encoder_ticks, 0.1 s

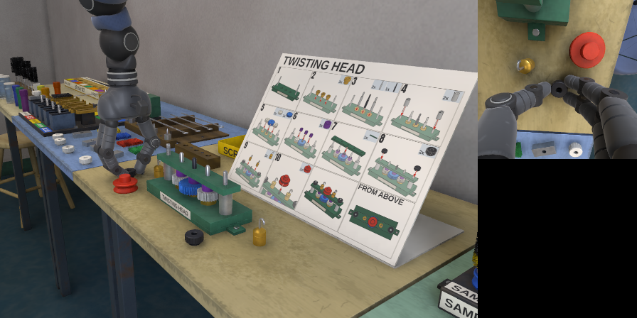R joints 117 -5 -109 110 -62 18 16, 540 234 23, 0 -1 -100, -99 -14 0, 19, tips 0 -21 177, 15 20 178, -15 21 179. Torso joints 466. Base. Camera 316 -657 334, 46 83 -31, 88 -48 0
3377,1996,808,3300,1343,2253,2232,19,0,-21,177,15,20,178,-15,21,179,466,0,0,2048

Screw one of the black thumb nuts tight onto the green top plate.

3380,1997,811,3301,1342,2256,2232,3,0,-10,172,15,12,175,-15,13,175,466,0,0,2048
